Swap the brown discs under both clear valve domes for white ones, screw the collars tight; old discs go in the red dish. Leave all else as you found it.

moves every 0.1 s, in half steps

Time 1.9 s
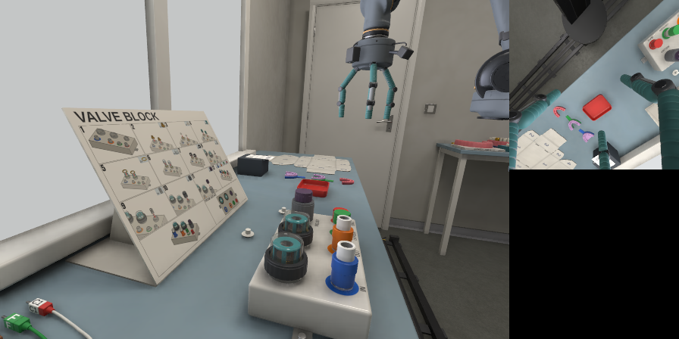C513 R578500434500600501472501404128e619408397

R500500500500500500460
R494502492500510500460
R485502480500526500460
R471504459500536500460
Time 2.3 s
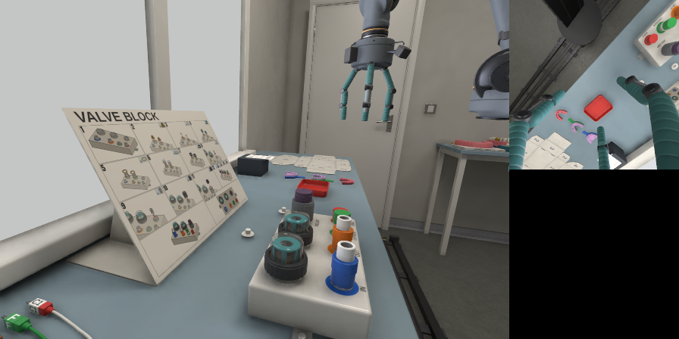C513 R576501431499600501460501408110e618408395

R458508439500540500465
R448510424500540500500
R440510416500538500500
R439512414500538500500
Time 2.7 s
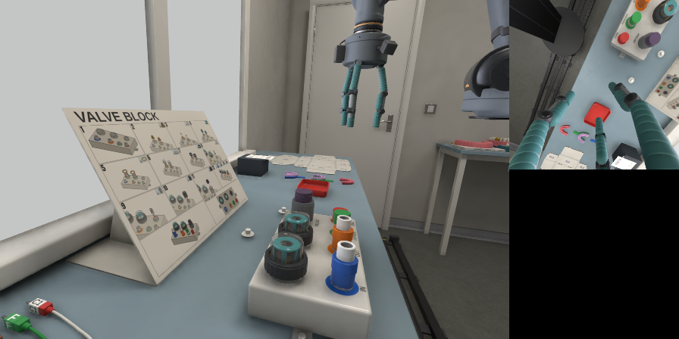C513 R564503415500600501436501423080e613407389

R439512414500540500500
R439512414498540500500
R439514412498540500500
R439514414500540500500
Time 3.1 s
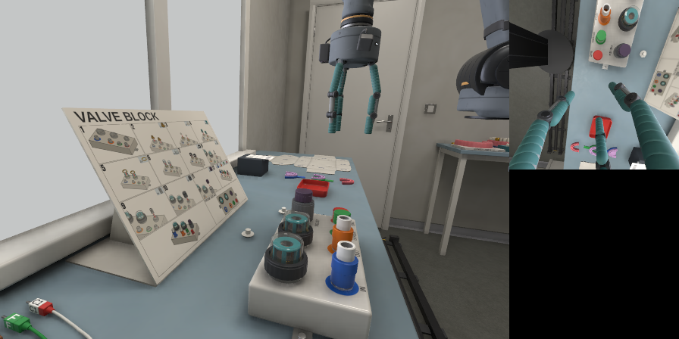C513 R551506396500600501416501446080e603408381

R439514414500538500500
R439514412500538502500
R439516414500540502500
R441518414500540502500
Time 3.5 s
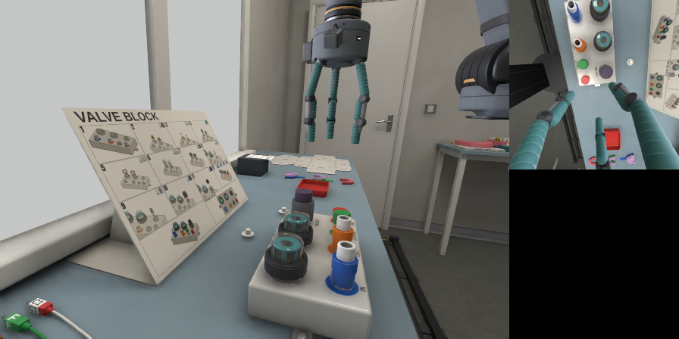C513 R538509378500600501404501472080e591409372

R439520414500540502500
R439524414500540502500
R440528416500538500500
R446532424500538500500
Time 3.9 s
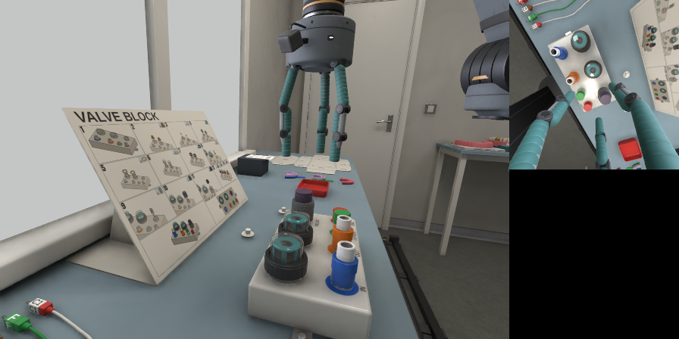C513 R525515359501600501400501501080e577413362

R452534433500540502500
R465534451500540502500
R479534471500538502500
R490524490500528502500
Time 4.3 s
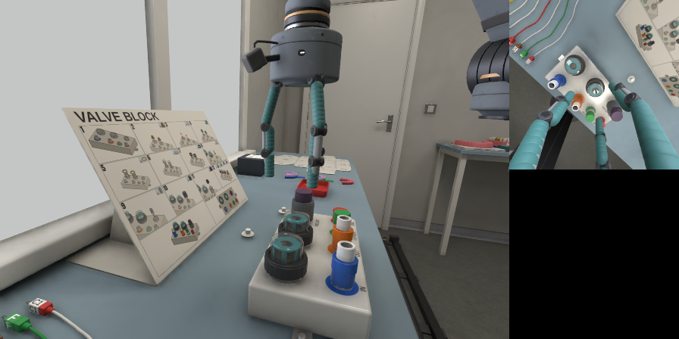C513 R518522350501600501404501529080e567417354

R498510498500514502500
hold
hold
R500502502500502500494
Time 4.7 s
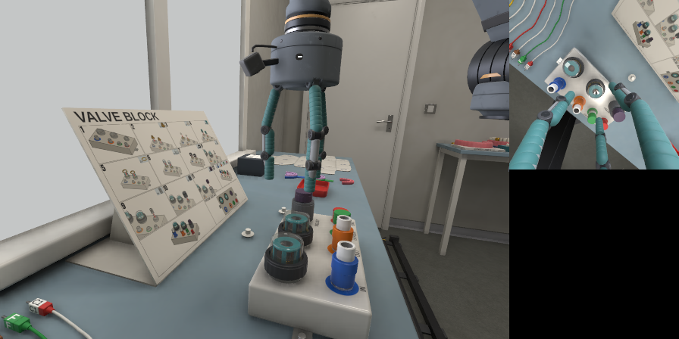C513 R518523350500600500405500532080e567417354

R502512506500516500500
R504526510500530500500
R504544508500538500500
R504560504500540500500
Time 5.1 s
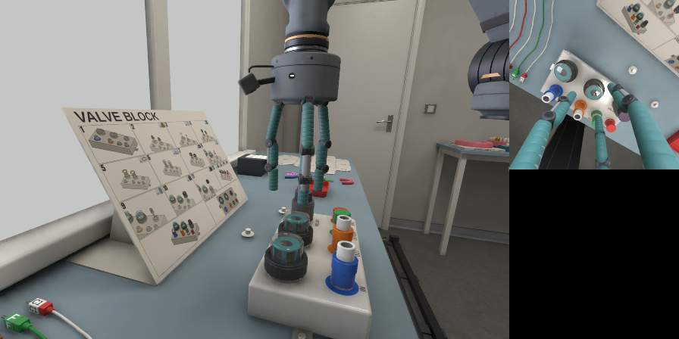C513 R519530352501600500415500553074e564419354

R502566500500538502500
R502564500500538502500
R502554500500540500500
R500544500500540500500
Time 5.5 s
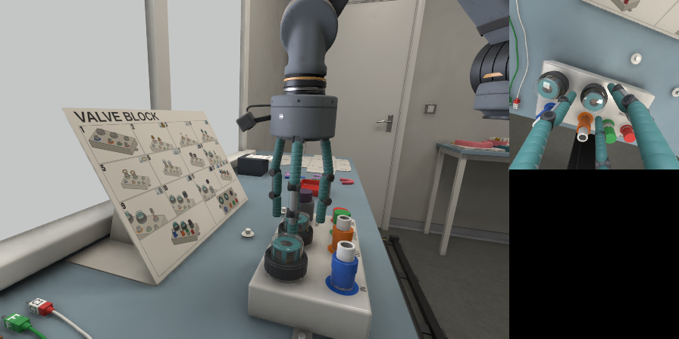C513 R519543352501600500434501575074e557424353

R500532500502538500500
R500522500502536502500
R500510500500522502500
hold
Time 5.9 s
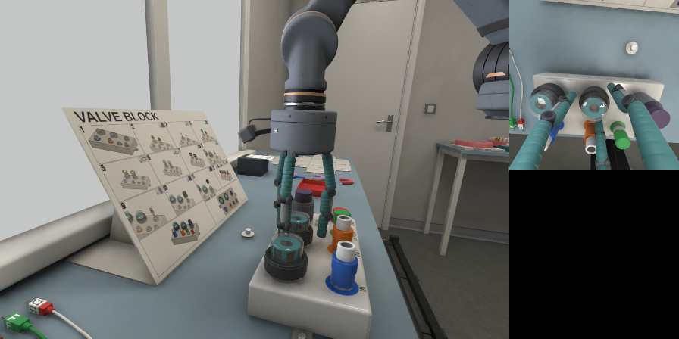C513 R519547351500600500451500587074e554427352

hold
R500500500500500500500
R500500500
R500500500500500500474
hold
R500500500500498500500
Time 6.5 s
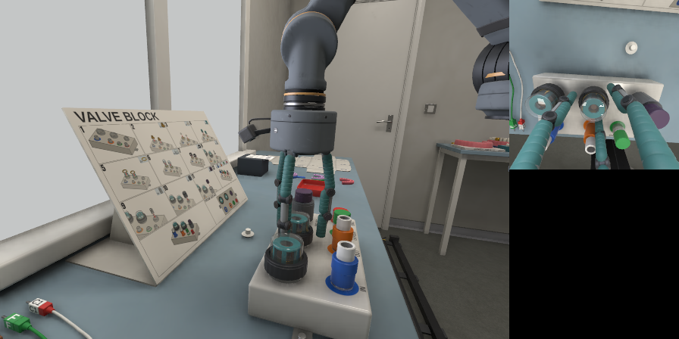C513 R519547352500600500451500587068e554427352

hold
R500500500500496500500
R500500500500484500500
R500500500500468500500
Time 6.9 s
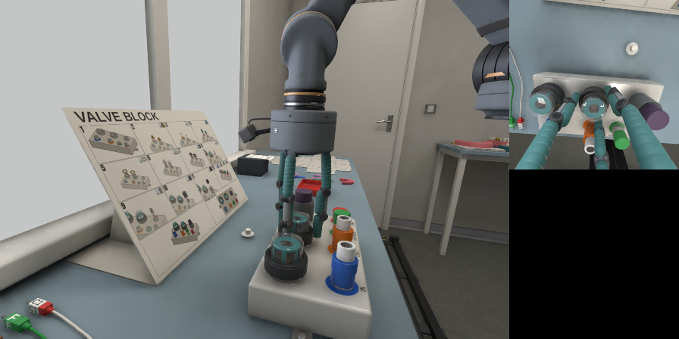C513 R519547352500600500448500585058e554426352

R500500502500450500500
R500500502500440500500
R500500500500430500500
R500500500500422500500
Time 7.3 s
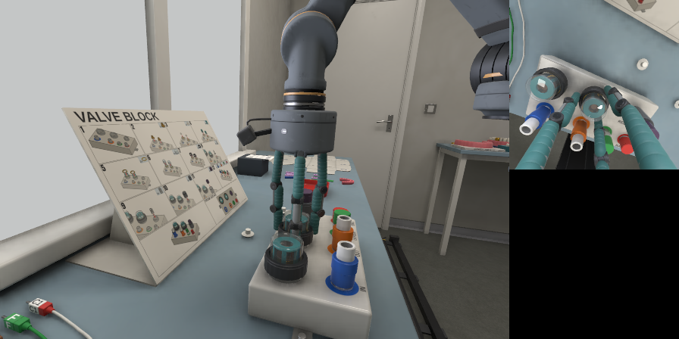C513 R519547352500600500419500559057e554427353

R500500502500414500500
R500500502498404500500
R500500502498396500500
R500500502498394500500
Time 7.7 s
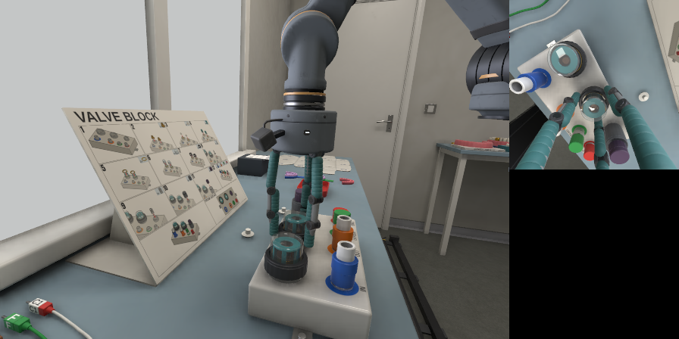C513 R519547351500600500400500496057e555427354

R500500502498390500500
R500500502498388500500
R500500502498390500500e506506516
R500500502498390500500
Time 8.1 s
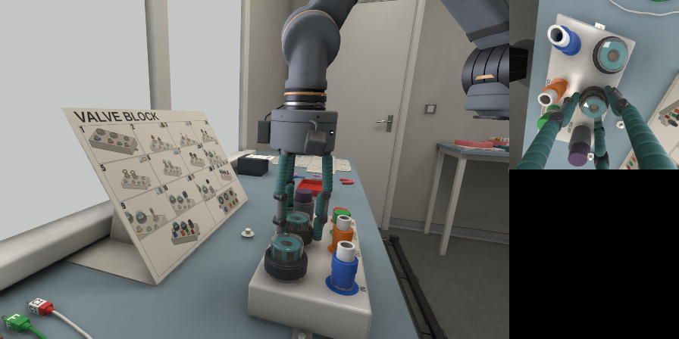C513 R519547351499600501435500424057e556427356

R500500502498392498500
R500500502498390498500
R500500502498390498500
R500500502498392498500
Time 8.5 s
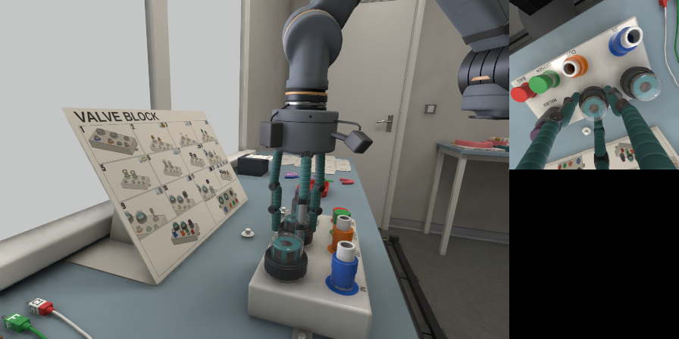C513 R519546351499600501510501401057e557428357

R500500502498392498500
R500500502498392498500
R500500502498392498500
R500500502498390496500
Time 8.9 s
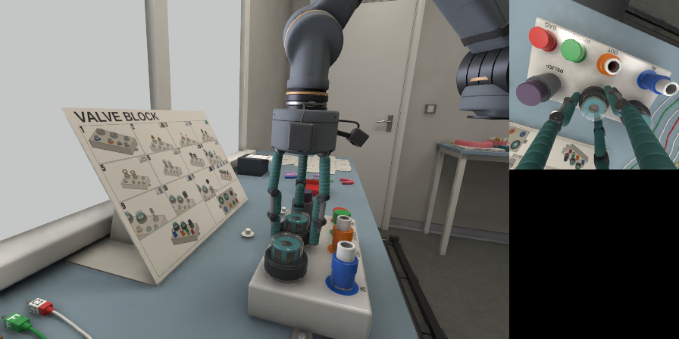C513 R519546351498600500579501438057e558429358

R500500502498390496500
R500500502500392498500
R500500502500392498500
R500500502500392498500
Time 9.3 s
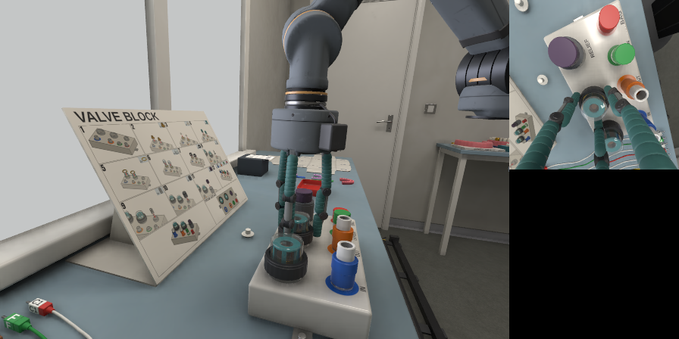C513 R519546351499600500599501514057e558429359

R500500502500392498500
R500500502500390498500
R500500502500390498500
R500500502500398498500
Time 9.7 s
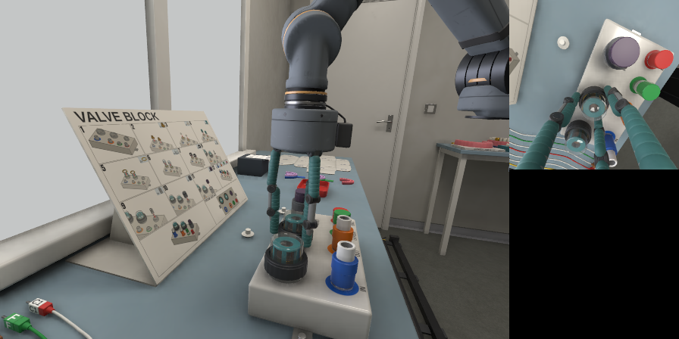C513 R519546351499600500558501582057e558430360

R500500502500436498500
hold
R500502502500496498500
hold
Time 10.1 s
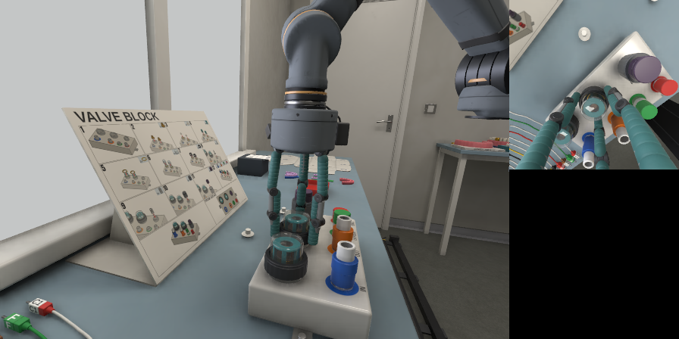C513 R519546351499600500532500595057e559430360

hold
R500502502500502498510
R500502502500502498509
hold
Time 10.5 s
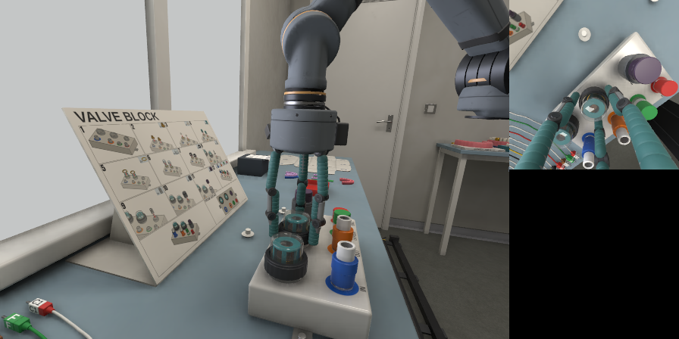C513 R519546352500600500533500595064e558430360

hold
R500498498500508500500
R500498500500548500500
R500500500502592500500
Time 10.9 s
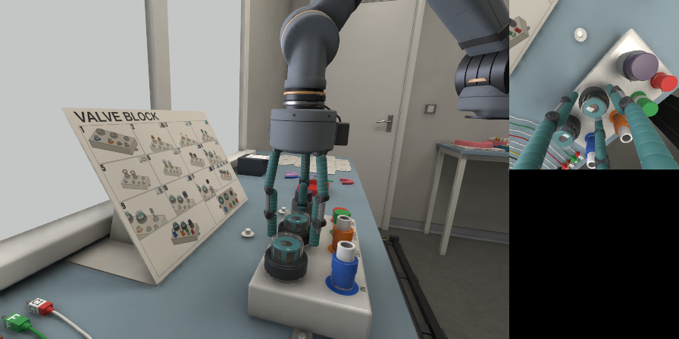C513 R519546352500600500546500589066e558430360

R500500500502614500500
R500500498500618500500
R500500500500618500500
R502500500500618500500
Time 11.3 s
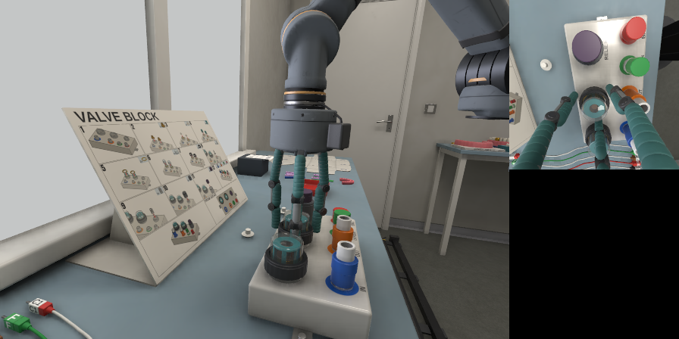C513 R519546352500600500597500524066e558429359

R500500500502618498500
R500500500502618498500
R500500498500616500500
R500500500500616500500
